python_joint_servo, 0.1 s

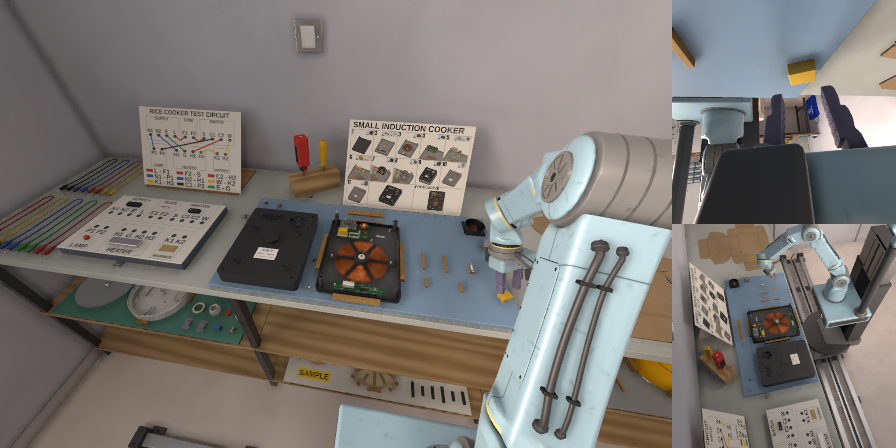R joints 11 30 -3 108 -37 74 -49, 453 -147 57, -39 -18 -90, 43 -91 0, 37. Torso joints 404. Base. Camera 23 198 599, 74 12 -67, 16 -99 0
arm.servo_j([0.198, 0.525, -0.048, 1.891, -0.644, 1.288, -0.863])
arm.gripper.move(0.037)
torso.move(0.404)
base.move(0.000, 0.000, 0.000)

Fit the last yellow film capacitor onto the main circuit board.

arm.servo_j([0.146, 0.590, -0.077, 1.830, -0.746, 1.438, -0.894])
